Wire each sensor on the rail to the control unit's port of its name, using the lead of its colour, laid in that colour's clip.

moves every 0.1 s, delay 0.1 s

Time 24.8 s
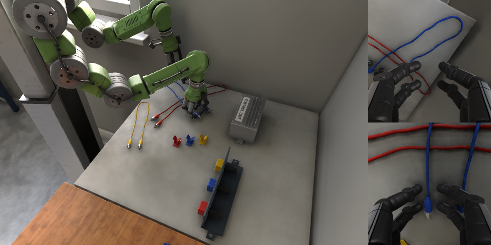C547 R516689440500600500577500564022t518481647i518519646m482519646r482480646e445638413 L496664491527596496503503600029t518522647i518478647m482478647r482522647e407632501

Rt500505500i500496500m500496500r500504500
Rt500505500i500495500m500495500r500505500
Rt500505500
Rt500505500i500496500m500496500r500504500
Rt500505500i500495500m500501500r500499500
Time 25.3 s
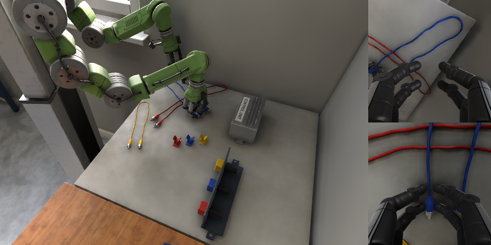C547 R516689440500600500577500564008t518489647i518513646m482514647r482485647e445638413 L496664491527596496503503600029t518522647i518478647m482478647r482522647e407632501

Rt500505500i500495500
Rt500505500i500495500
Rt500506500i500495500
Rt500506499i500494499
Rt500503499i500496499m500499500r500501500
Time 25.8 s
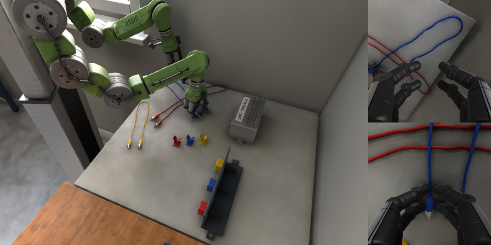C547 R516689440500600500577500564001t518493648i518510648m482515647r482484647e445637413 L496664491527596496503503600029t518522647i518478647m482478647r482522647e407632501

Rt500518490i500475487m500477490r500523490
Rt500532478i500457468m500458473r500542473
Rt500540467i500448451m500450457r500550458
R498500499m500451458
R497490498t500539469i500449452m500452459r500548460
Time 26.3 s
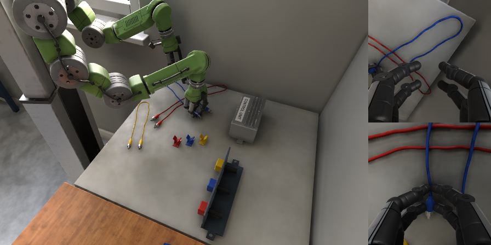C547 R516689440500600500577500564000t519495647i518509647m482511645r482488645e445638413 L496664491527596496503503600029t518522647i518478647m482478647r482522647e407632501

R494478496500501499500i500449453m500452460 L500499498
R482471489501503497500 L505501490501505499500
R469472481502505495500 L511503481501511499500
R461473475502506494500 L517505471502517499500
R459474473502506493500 L523506465502521498500
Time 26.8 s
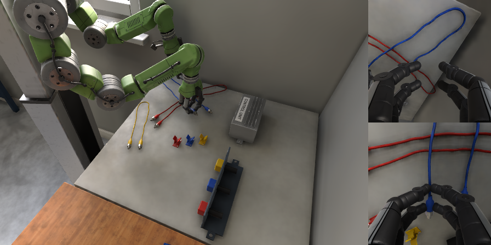C547 R509678436504600502579495561000t519495647i518508647m482511645r482488645e436638409 L499665487527596495511502599029t518522647i518478647m482478647r482522647e410632501

R459476472502506493500 L526507461502523497500
R458476473502506494500 L527507460502524497500
R458476473501506494500 L528507460502524497500
R459476474501506494500e450492487 L528507460501524496500
R463479477501505494500e453489490 L527507461500524496500
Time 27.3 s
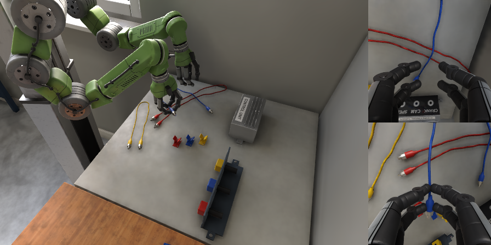C547 R487665421518598505584482551000t519495647i518508647m482511645r482488645e410639400 L513669467527596488550497586029t518522647i518478647m482478647r482522647e426633497

R470483482500504495500e461490494 L525507463500522496500
R482491490e479495497 L521505469500518497500
L516503477500514497500
L509502488500508498500
L503501497
